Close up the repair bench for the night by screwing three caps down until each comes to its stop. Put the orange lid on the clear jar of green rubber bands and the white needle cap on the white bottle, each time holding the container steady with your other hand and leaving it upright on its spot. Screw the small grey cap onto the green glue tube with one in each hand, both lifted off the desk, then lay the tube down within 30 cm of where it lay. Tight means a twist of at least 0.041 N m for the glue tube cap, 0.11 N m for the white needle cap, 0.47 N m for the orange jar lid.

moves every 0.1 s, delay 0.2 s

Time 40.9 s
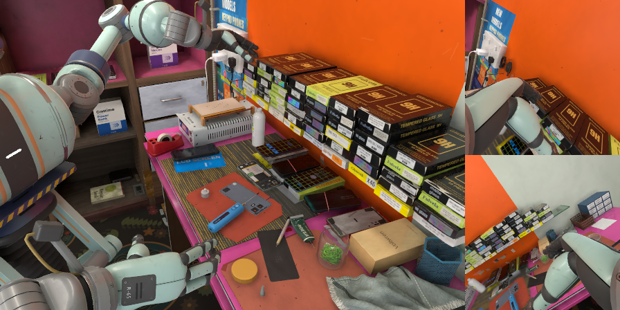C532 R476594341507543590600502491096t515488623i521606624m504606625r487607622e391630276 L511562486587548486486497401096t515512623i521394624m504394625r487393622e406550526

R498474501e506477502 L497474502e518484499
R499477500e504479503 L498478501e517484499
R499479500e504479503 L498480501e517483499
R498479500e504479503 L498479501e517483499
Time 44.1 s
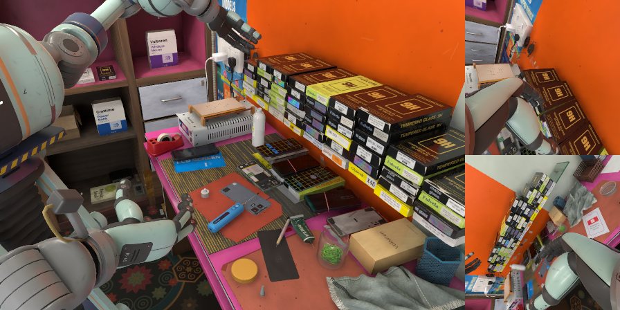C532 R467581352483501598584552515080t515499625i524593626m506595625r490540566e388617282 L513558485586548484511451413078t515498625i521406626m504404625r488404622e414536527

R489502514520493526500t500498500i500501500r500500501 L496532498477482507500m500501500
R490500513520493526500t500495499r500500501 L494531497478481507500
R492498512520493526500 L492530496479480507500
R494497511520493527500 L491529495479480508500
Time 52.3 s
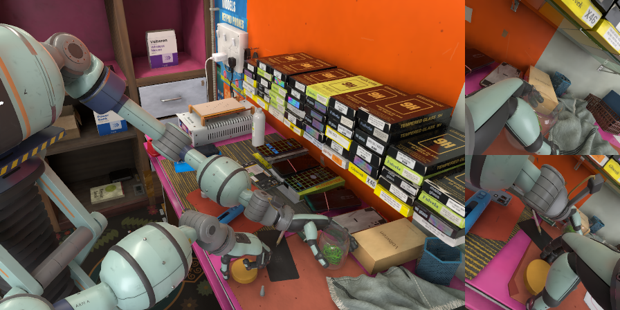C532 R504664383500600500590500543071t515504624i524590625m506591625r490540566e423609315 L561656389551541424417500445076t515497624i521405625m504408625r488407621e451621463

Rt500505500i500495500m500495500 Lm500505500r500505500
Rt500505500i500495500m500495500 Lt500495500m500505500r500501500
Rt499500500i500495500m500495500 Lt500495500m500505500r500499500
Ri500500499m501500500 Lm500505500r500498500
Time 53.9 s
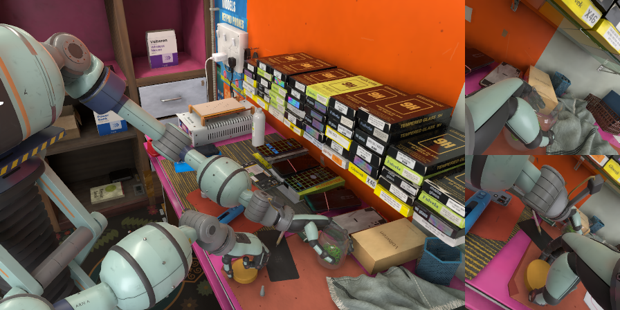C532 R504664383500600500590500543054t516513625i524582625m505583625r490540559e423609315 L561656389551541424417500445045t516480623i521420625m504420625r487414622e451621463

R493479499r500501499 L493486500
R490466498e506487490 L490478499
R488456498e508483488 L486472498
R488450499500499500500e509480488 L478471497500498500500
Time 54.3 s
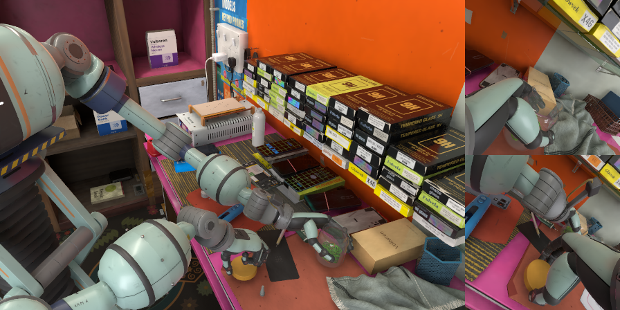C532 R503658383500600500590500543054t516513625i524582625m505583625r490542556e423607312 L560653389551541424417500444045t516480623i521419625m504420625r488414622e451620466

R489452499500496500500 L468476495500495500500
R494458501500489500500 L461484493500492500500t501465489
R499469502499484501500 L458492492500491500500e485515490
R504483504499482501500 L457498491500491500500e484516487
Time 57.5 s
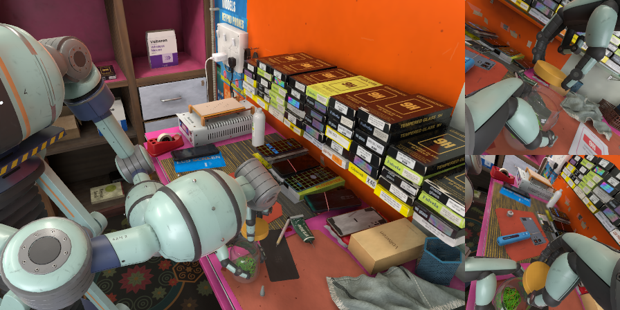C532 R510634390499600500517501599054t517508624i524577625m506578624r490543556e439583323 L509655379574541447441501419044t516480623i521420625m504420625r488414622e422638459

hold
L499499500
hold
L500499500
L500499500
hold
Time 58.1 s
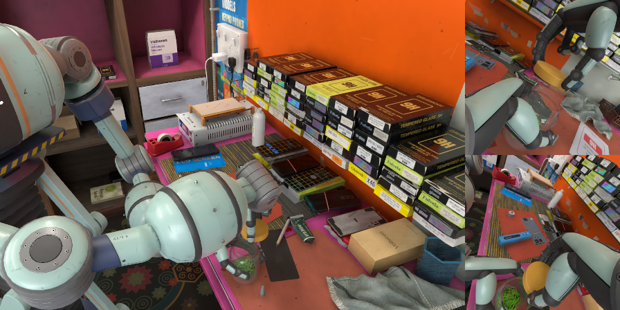C532 R510635390499600500517501599054t516508624i524577625m506578624r490543556e439583323 L509655379574541447441501419044t516480623i521420625m504420625r488414622e422638459

hold
hold
L499501500
L499502500
L499502500
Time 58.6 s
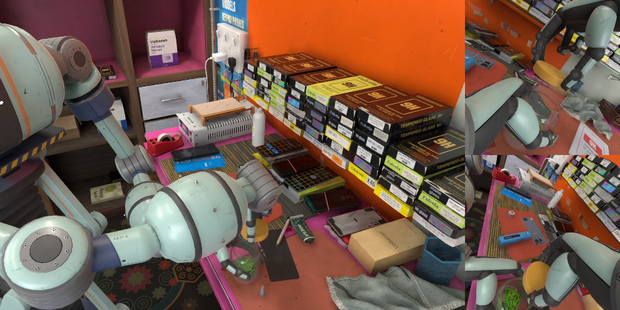C532 R510635390499600500517501599054t516508624i524577625m506578624r490543556e439583323 L509655379574541447441501419044t516480623i521420625m504420625r488414622e423638458

L498502500
L498502501
Rt503544490i498481495m499481493 L499503501
hold
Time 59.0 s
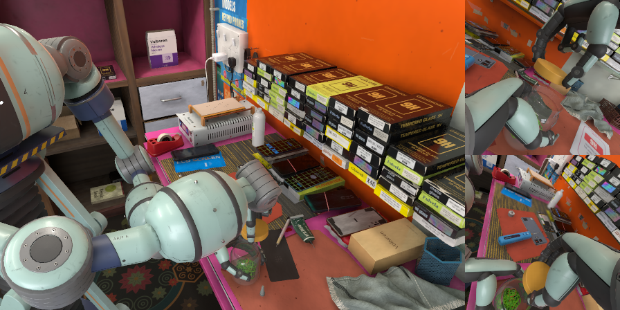C532 R510635390499600500517501599054t516508624i524577625m506578624r490543556e439583323 L509656379574541447441502419044t516480623i521420625m504420625r488414622e422638458

L499502500
hold
L499503500
hold
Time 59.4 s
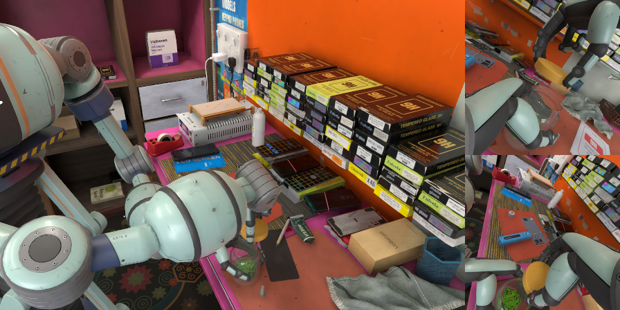C532 R510635390499600500517501599054t517508625i524576625m506578624r490543556e439583323 L509656379574541447441502419044t517480623i521420625m504420625r488414622e422638458

hold
L499502500
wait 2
R494501495e500497500
R489503490500500499500e499498490
R486504485e497502485
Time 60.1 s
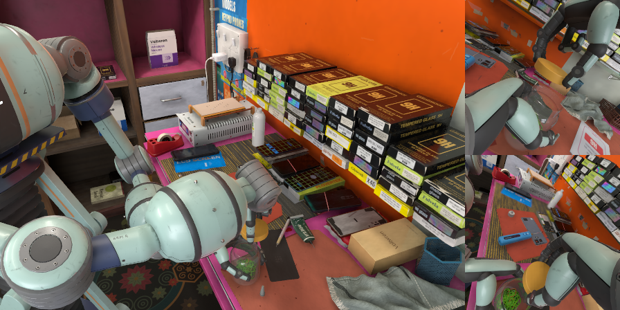C532 R509635390499600500517501599054t517508625i524576625m506578624r490543556e439582322 L509656379574541447441502419044t517480623i521420625m505420625r488414622e422638458

R486506485
R490508490
R494508496
R497505500
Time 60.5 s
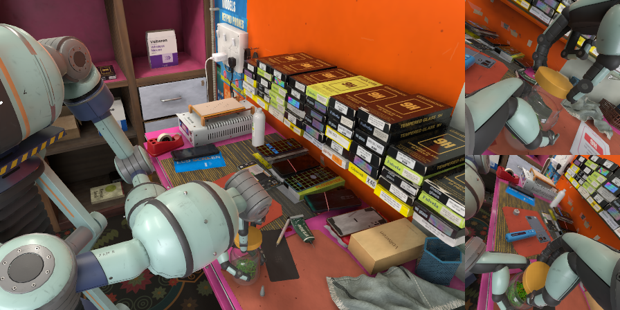C532 R505637384500600500517500598054t517508625i524577625m506578624r490543556e436584313 L509656379574541447441502419044t517480623i521420625m505420625r488414622e422638458

hold
hold
hold
R498500500
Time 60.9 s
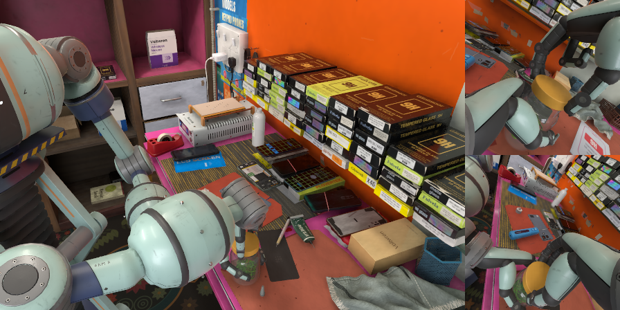C532 R504639384500600500517500598054t517508625i524577625m506578624r490543556e436585313 L509656379574541447441502419044t517480623i521420625m505420625r488414622e422638458

R498502500
R498504500
R498505500t501545489m500481493
R498505500
R498504500
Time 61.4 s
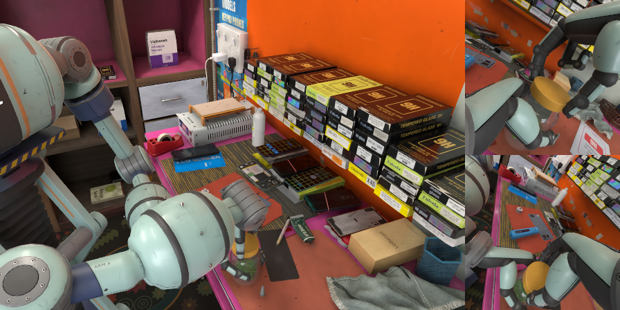C532 R504641384500600500517500598054t517508625i524577625m506578624r490543556e436586313 L509656379574541447441502419044t517480623i521420625m505420625r488414622e422638458

R498505500
R498505500
R498499500
hold
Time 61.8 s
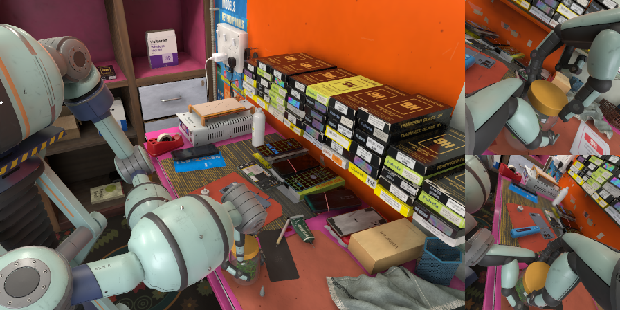C532 R504642384500600500517500598054t517508625i524576625m506578623r490543556e435586313 L509656379574541447441502419044t517480623i521420625m505420625r488414622e422638458

R499499500
hold
hold
hold
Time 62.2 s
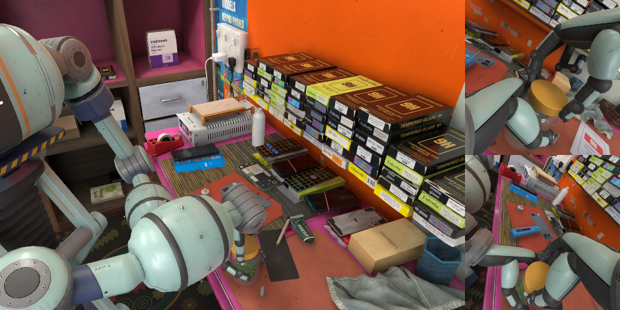C532 R504642383500600500517500598054t517508625i524576625m506578623r490543556e435586313 L509656379574541447441502419044t517480623i521420625m505420625r488414622e422638458

hold
R499500500 L499503500
R500500499 Lt500465489
R500500499
R499500500
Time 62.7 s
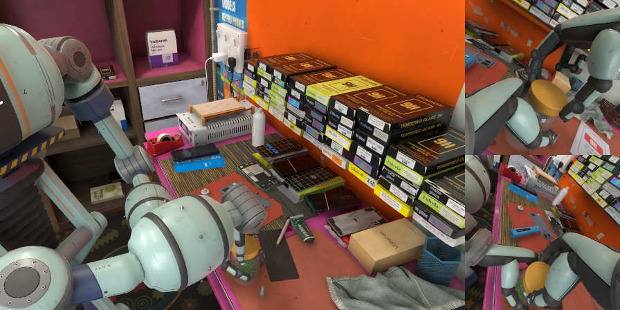C532 R504642383500600499517500598054t516508625i524576625m506578623r490543556e436586314 L509656379574541447441502419044t517480623i521420625m505420625r488414622e422638458

R499500500
R499500500
R499501500 L499502501
hold
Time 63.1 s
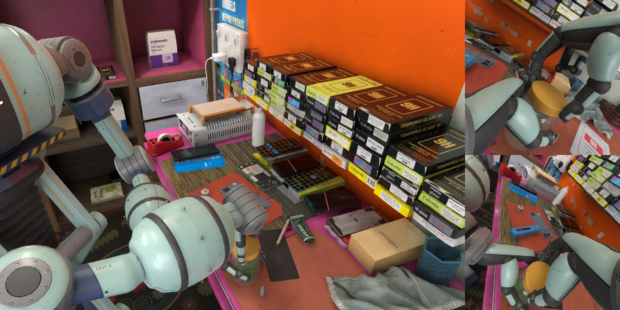C532 R505643383500600500517500598054t516508625i524577625m506578623r490543556e436586314 L509656379574541447441502419044t517480623i521420625m505420625r488414622e422638458

hold
hold
R499500499500509499500 L499503501
R499500499500521499500
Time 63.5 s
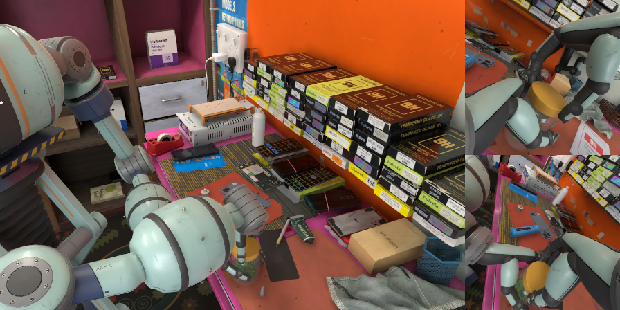C532 R505643383500600500517500598054t516508625i524577625m506578623r490543556e436586314 L509656379574541447441502419044t516480623i521420625m505420625r488414622e422638458

R500499499500532499500t503545489i497481495
R500499499501538499500
R500500500501540499500
R500500500501541499500
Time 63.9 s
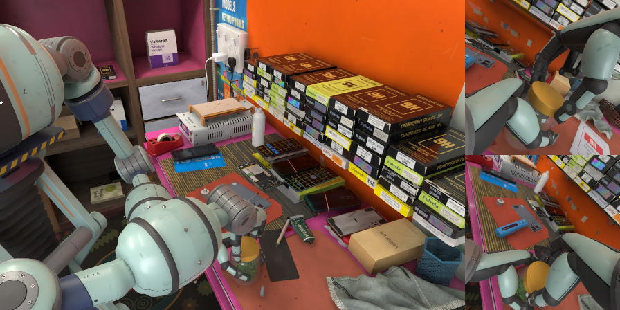C532 R505643383500600499555500584054t516509625i524577624m506579623r490543556e433586307 L510656379574541447441502419044t516480623i521420625m505420625r488414622e422638458

R500499500501541499500
R499500500501541499500
R500500500501541499500
R500500500501541499500 L499502501
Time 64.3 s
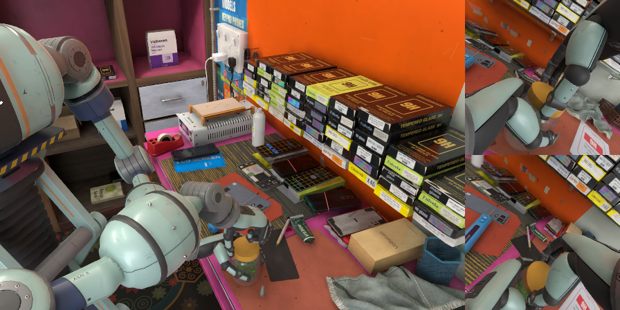C532 R505643383500600500592500539054t516509625i524577624m506579624r490543556e432589308 L509656379574541447441502419044t516480623i521421625m505420625r488414622e422638458

R500500499501541499500
R499500499500541499500
R499500499500541499500
R499500499500541499500
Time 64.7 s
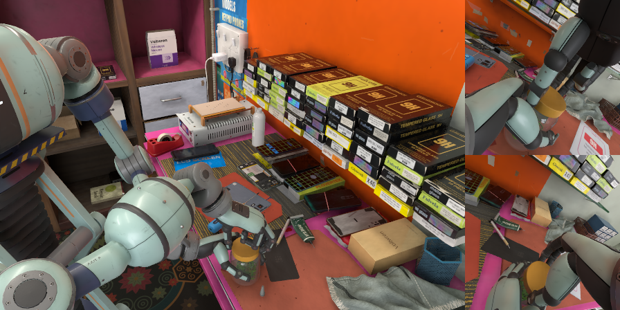C532 R506644382500600500598501480054t516509625i524577624m506579624r490543556e433595319 L509656379574541447441502419044t516480623i521421625m505420625r488414622e422638458

R499499499500541499500
R498500499500541499500 L499503501
R498500499500541498500t505544489
R497500499499536499500
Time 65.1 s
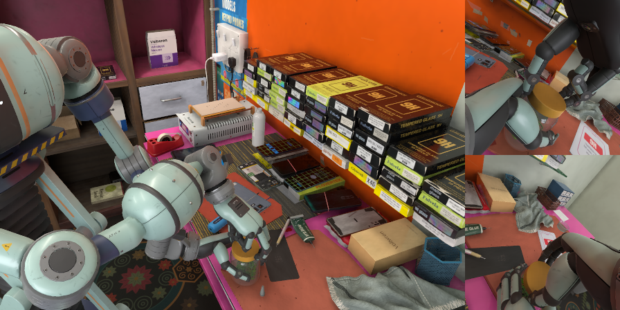C532 R506644382499600501570501429054t513509625i524577624m506579624r490543556e434597336 L509656379574541446441501419045t516480623i521421625m505420625r488414622e422638458

R497500499499521499500 L499502501
R497500500499508499500
Rt508544489
R498500500
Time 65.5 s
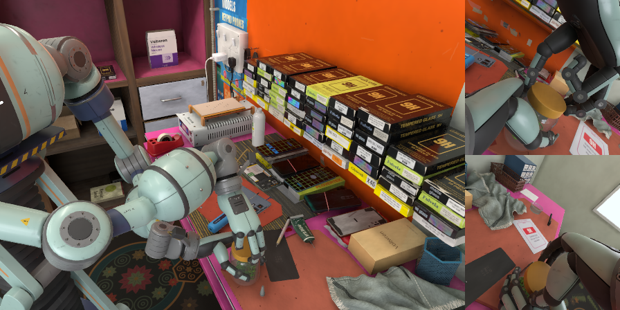C532 R505644382500600501542500409054t514509625i524577624m506580624r490543556e434596347 L509656379574540446440501420045t516481623i521421625m505420625r488414622e422638459

R498499500500500500500t505530496i498487498m499486497 L499503501
R498499500500499500500t501507500i500497500m500497500
R499500500499498500500t499500500i500501500m500501500e503493501
R499499500499494500500t499499500e504492496
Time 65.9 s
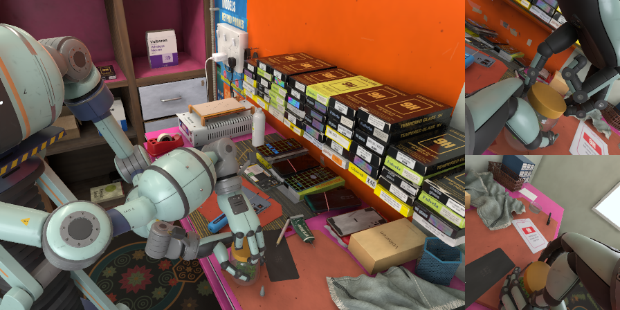C532 R505644382500600501542501409055t514509625i524578625m506580624r490543556e434596346 L509656379574540446440501420045t516481623i521421625m505420625r488414622e422638459

R499498500499489500500t500499500e504492488
R499498500500479500500t499499500i499500500m500500499e506489474
R498498500500468500500t498495500i500503500m500503500e507485460
R497499500499457500500t496492499i500507500m500508500r500499504 L499502501
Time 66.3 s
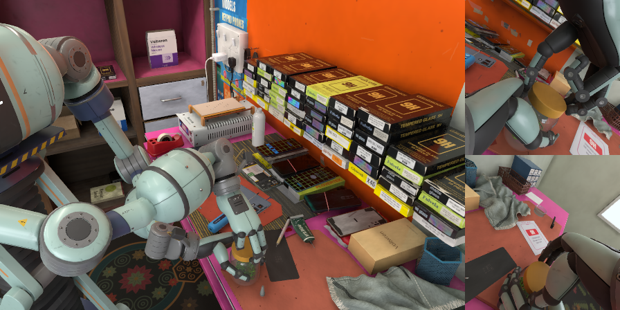C532 R506644382500600500557500418057t517508625i524580625m506582624r490543556e436593340 L509656379574540446441501419045t516481623i521421625m505420625r488415622e422638458

R496499500499450501500t494489499i500510501m500511502r500498506e498492450
R495500501499447502500t490489498m500508501r500497507e493497452 L500502501
R495500501499447501500t489489499m500503501r500499505e491497456
R497500501500447500500t498499500i500501500m500499500r500499504e492494462
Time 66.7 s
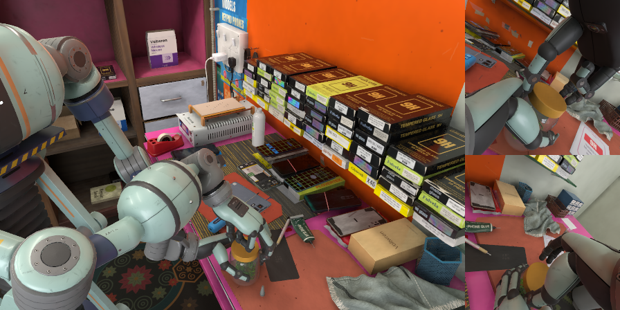C532 R505643382500600500595500470075t515501624i524589626m506592625r490541562e436589320 L509656379575540447442502419044t516480623i521421625m505420625r488415622e422638458

R497501498499449500500t494499500 L500503501
R497502496499455500500t490497499
R497501497500460500500t489494499r500500501
R498502498500463500500t491491498e503486495
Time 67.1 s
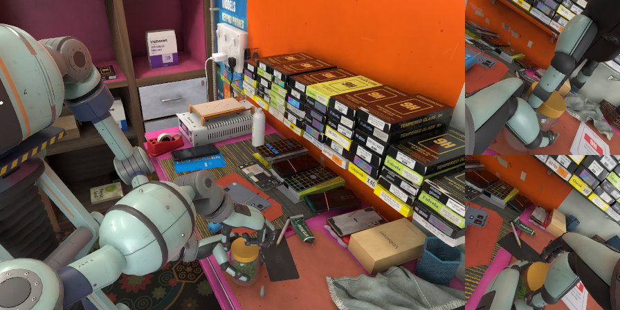C532 R505643383500600500592500539067t519508625i524590626m506591625r490540565e433586307 L509656379575540448442502419044t516480623i521421625m505420625r488415622e422638457

R499499501500466500500t499498500e506481501
R499498501500469500500t504501500e507486507
R498499501500470500500
R498499500500470500500t503502500
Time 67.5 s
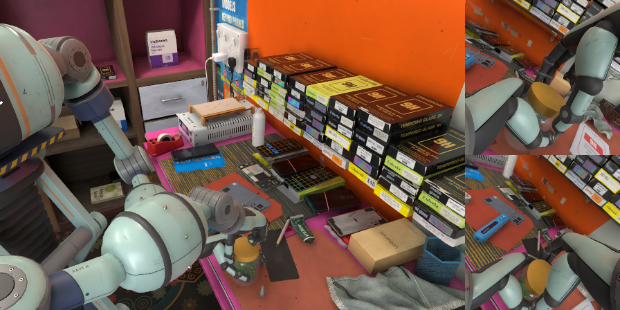C532 R505643382500600500563500578075t512501624i524590626m506591625r490540566e435578304 L509656379574541447441502419044t516480623i521421625m505421625r488415622e422638458

R498500500500469501500 L499502501
R498500501499468501500
R498500501499468500500
R496499500499469500500
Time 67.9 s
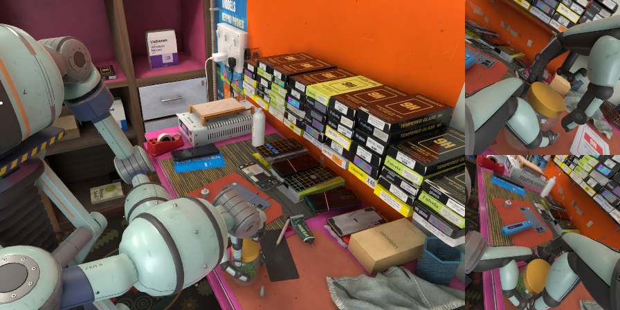C532 R505643382500600500523500597073t515503624i523591625m506591625r490540566e436582311 L509656379574541447441502419044t516480623i521421625m505420625r488415622e422638458

R495500500499477500500
R495500500499489500500
Ri503495500 L500503501
hold
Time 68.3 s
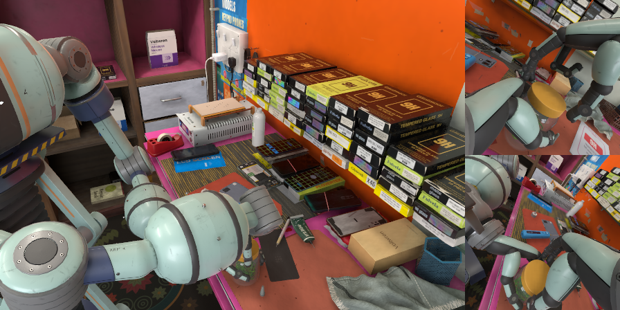C532 R505643383500600501492499600074t515503624i521594625m506591625r490540566e439582320 L509656379575540447442502419044t516480623i521421625m505420625r488415622e422638458

R496502498t500502500
R496503497499503500500t500505500i503494501m500496500 L500502501
R496504497499508500500t500507500i502491501m500495500
R496504496498508500500m500495500 L500503501
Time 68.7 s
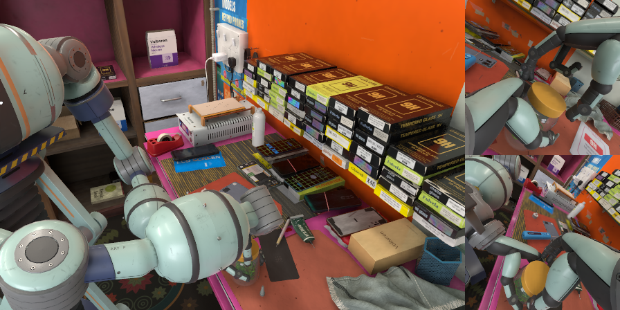C532 R505643383500600502493498600072t515505624i522594624m506590625r490540566e438583319 L509656379575540447442502419044t516480623i521421625m505420625r488415622e422638458

R497504497498504500500t501501500i501492501m500495500
Rm500495500
Rm500495500
Rm500495500
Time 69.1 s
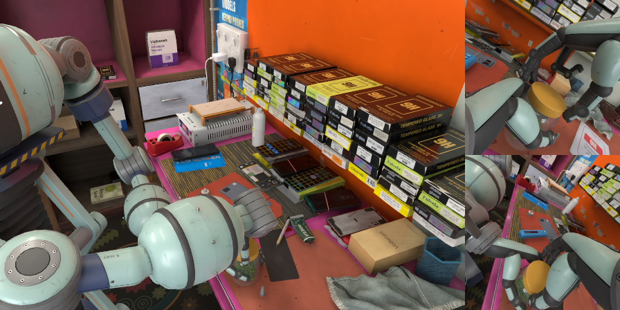C532 R504643383500600502501498600067t514507624i523594625m506584625r490540566e438583317 L509657379575540447442502419044t516480623i521421625m505420625r488415622e422638458

Ri501497501m500495500
Rt501511500i500492501m500496499r500500499
Rt502527498i500485501m500490498r500500497
Rt503540492i499476500m500482495
Rt503541490i500474499m500481494r500500497
Ri500473499m500479494r500500497
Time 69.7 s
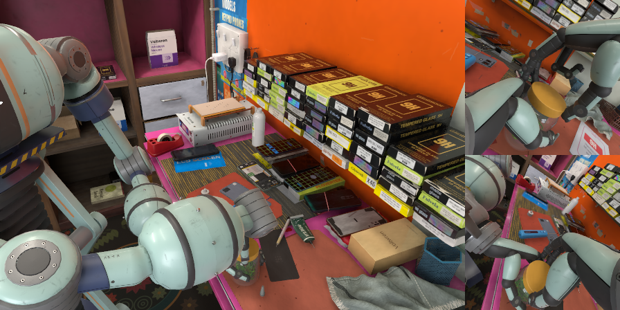C532 R504643383500600502501498600062t515510624i523594625m506581625r490540564e437583317 L509657379575540447441502419044t516480623i521421625m505420625r488415622e422638458

R498503499498508499500
R498502499498519499500m499479494r500500497
R498502498498529500500r500501497
R497501499498537500500i500480499m499477493
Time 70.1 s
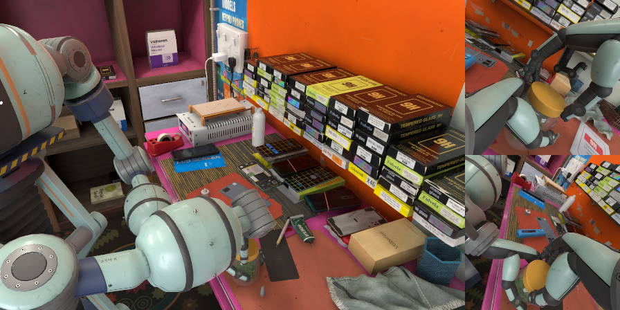C532 R504643382500600502514498599058t516512624i523589625m507582626r490540561e436584313 L509657379575540447442502419044t517480623i521421625m505420625r488415622e422638458

R498500500498540499500i499489499m500475492r500501497
R498500500498539498500
R498500500498539498500
R498500500500543500500t503538490r500501499 L500502501
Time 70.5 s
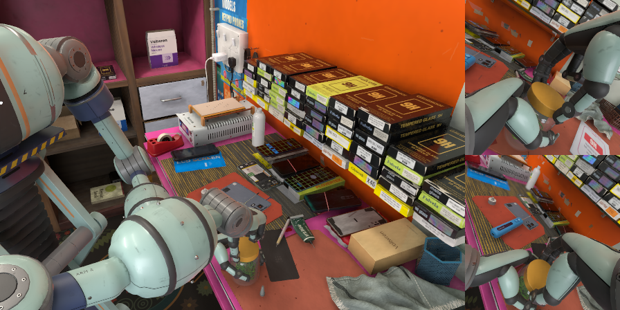C532 R504643382500600500563500578055t515513624i523583626m507583625r490541557e434580304 L509657379574541447441502419044t517480623i521421625m505420625r488415622e422638458

R498499501502546501500
R499499501502545500500
R499500501500543499500
R499500501500542499500
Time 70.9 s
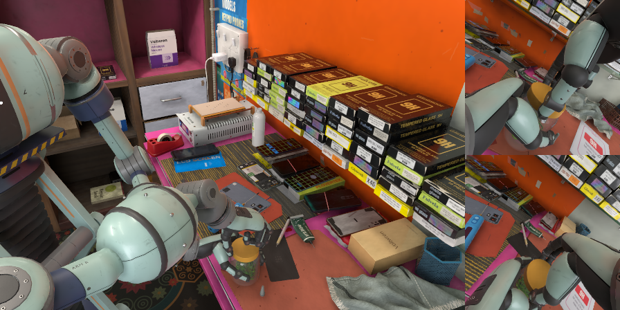C532 R504644382499600501596500527055t515513624i524583626m507583625r490542556e434583307 L509656379574541447441502419044t516480623i521421625m505420625r488415622e422638458

R499500501500543499500
R499500501500542499500
R499500500500538500500
R499500500500533500500
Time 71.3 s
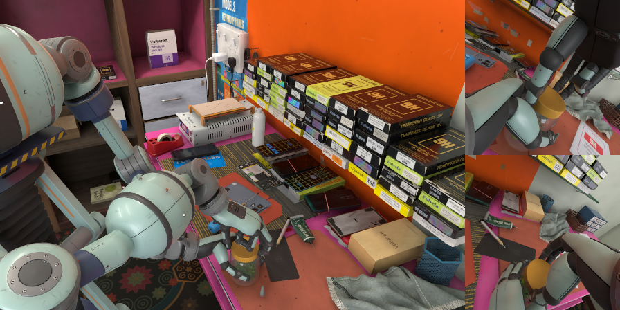C532 R504644382500600501594500467055t515513624i524583626m507583625r490542556e436589320 L509656379574541447441502419044t516480623i521421625m505420625r488415622e422638458

R499500500500529500500
R499500500500525499500
R498500500499515500500
R498500500499506500500
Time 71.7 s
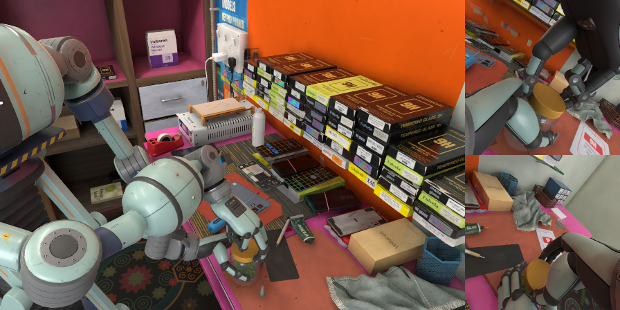C532 R504644382500600501572500431055t512514624i524583626m508584625r490542556e437592332 L509656379574541446441502420044t516480623i521421625m505421625r488415622e422638458

Rt508537490m498473492r500501500
hold
R498500499500501500500t510537490
R498500499500504500500e502494505
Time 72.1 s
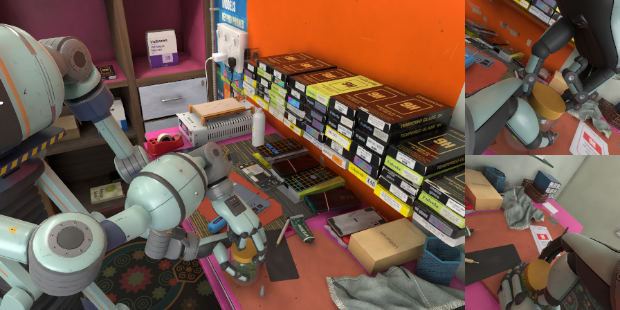C532 R504644382500600500569500427055t511514624i525583626m508584625r490543556e437592334 L509656378574541446440502420044t515481623i521421625m505421625r488414622e422638459

R498500500500507500500e504492510
R499500500500509500500
R499500500500508500500t511537490i497488499m497473492e502495511
hold
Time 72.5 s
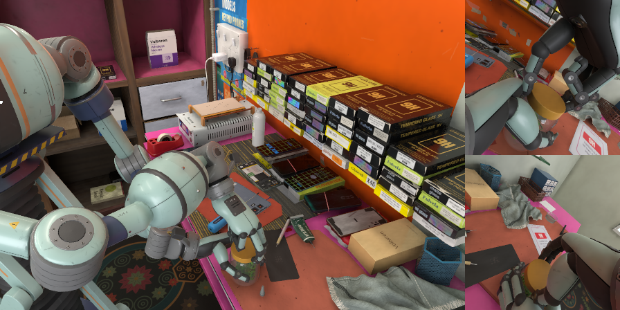C532 R504644382500600500564500423055t511514624i525583626m508584625r490543556e438590336 L509656378573540445440501420044t515481623i522422625m505421625r488415622e422638459

R498500500500503500500t513537490 Lt503464489i498511499r500505499
hold
hold
R499500499t510527495i498491500m498480496
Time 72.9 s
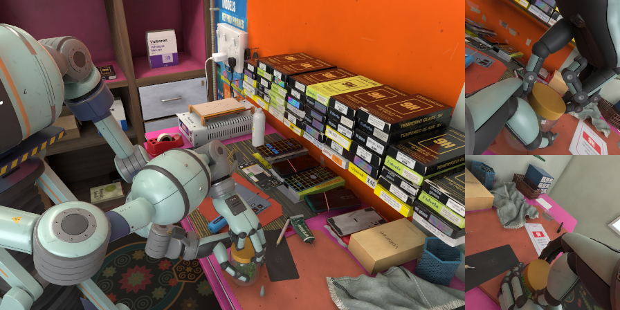C532 R504644382500600500561500421055t511514624i524583626m508584625r490543556e438589337 L509656378573540445439501420044t515481623i521422625m505421625r488414621e422638459

R499500498500501500500t503508500i499498500m499494500
R499498498500499500500t499500500i500501500m500501500
R499497498500496500500t500499500
R499496498500488500500i500501500
R499494499500478500500t499500500i500501500m500501500
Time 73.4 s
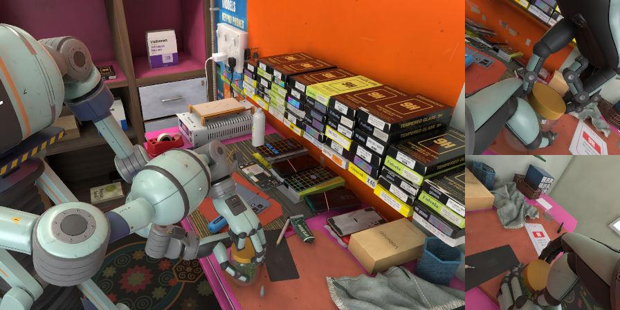C532 R504644382500600500563500422058t511512624i525584626m508586626r490543556e438589335 L509656378573540445440502420044t516481623i521422625m505421625r488415621e422638459

R499493500500463500500t498497499i500503500m500503500e500491464
R499494500499451500500t498493499i499507500m500507500r500499503e497488454
R499497500499444500500t500490500i499507500m499507500r500498506e493489451
R498498501500443500500t502494501i499504500m499504500r500497507
